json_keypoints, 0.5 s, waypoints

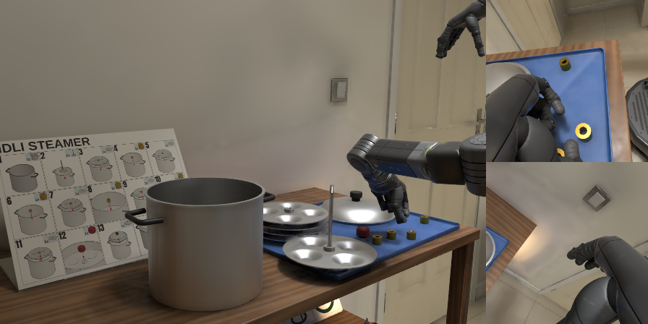R 435 41 459, 0 0 -100, 100 0 0, 96, tips 15 -12 123, 21 106 124, 4 106 125, -13 107 122, -28 104 102. L 385 341 46, -32 -15 -94, -42 91 0, 20, tips 16 -22 107, 17 -71 107, 7 -44 74, -10 -41 66, -21 -39 60. Base. Camera -234 1372 403, 76 -63 -18, -64 -77 0
{"right": {"points": [435.8, 41.3, 579.3, 377.5, 41.0, 459.4, 493.5, 40.9, 459.1], "thumb": [14.9, -12.0, 123.1], "index": [21.1, 105.6, 124.2], "middle": [3.9, 106.3, 125.3], "ring": [-12.5, 106.7, 121.6], "little": [-28.2, 104.4, 102.2]}, "left": {"points": [423.3, 358.2, 159.0, 376.9, 359.0, 46.5, 393.9, 322.4, 46.4], "thumb": [16.4, -22.3, 106.7], "index": [16.7, -71.4, 107.4], "middle": [6.5, -43.9, 74.4], "ring": [-9.8, -40.5, 66.2], "little": [-21.4, -38.8, 59.7]}, "base": [0.0, 0.0, 0.000]}

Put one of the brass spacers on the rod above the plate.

{"right": {"points": [435.5, 41.5, 579.3, 377.3, 41.2, 459.5, 493.3, 41.0, 459.2]}, "left": {"points": [408.7, 351.4, 117.0, 362.4, 352.3, 4.5, 379.4, 315.6, 4.5], "index": [16.5, -71.3, 107.4], "middle": [6.5, -43.9, 73.7], "little": [-21.2, -38.8, 59.8]}, "base": [0.0, -0.1, 0.000]}
